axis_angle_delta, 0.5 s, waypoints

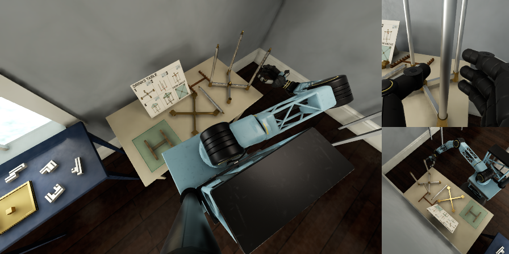R 417 -695 878, 91 41 0, 41 -91 0, 49, tips 0 -37 176, 30 35 178, 0 35 178, -30 35 178. Base. Camera -8 174 1615, 36 -20 -91, -48 -88 0

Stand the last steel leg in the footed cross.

position: -4.9 1.2 1.8; rotation: -0.39 0.92 -0.07 10.9; gripper: 5.0; thumb: 0.0 -0.1 0.0; index: 0.0 0.0 0.0; middle: 0.0 0.0 0.0; ring: 0.0 0.0 0.0
base: 0.0 0.0 0.0
